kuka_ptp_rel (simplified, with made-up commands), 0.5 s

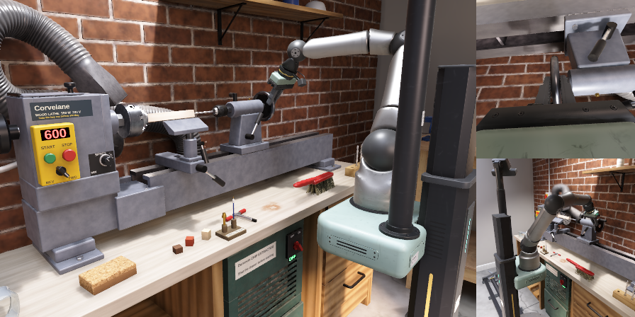R joints -92 -40 -79 105 -54 55 26, 553 -141 357, 55 -1 -84, 2 100 0, 16. Torso joints 454. Base. Camera -320 955 451, 68 -70 -23, -72 -69 -1

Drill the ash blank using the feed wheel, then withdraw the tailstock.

PTP_REL {A1 -0.83, A2 1.45, A3 0.09, A4 0.75, A5 0.34, A6 -0.60, A7 1.77}
GRIP(0.0)
SET_base({forward 0.0, left -0.2, turn_left -0.05})
